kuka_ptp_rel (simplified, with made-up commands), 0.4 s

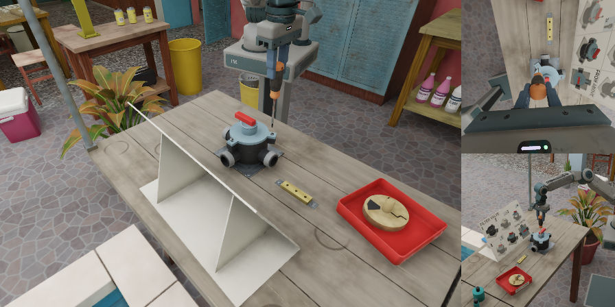R joints -8 50 52 61 -37 84 -25, 591 337 289, -1 0 -100, 98 -22 0, 30. Torso joints 593. Camera 1201 613 581, -63 -44 -65, -55 83 -3

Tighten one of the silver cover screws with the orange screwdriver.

PTP_REL {A1 0.95, A2 1.22, A3 1.09, A4 2.57, A5 -1.35, A6 -2.46, A7 -7.77}
GRIP(20.1)
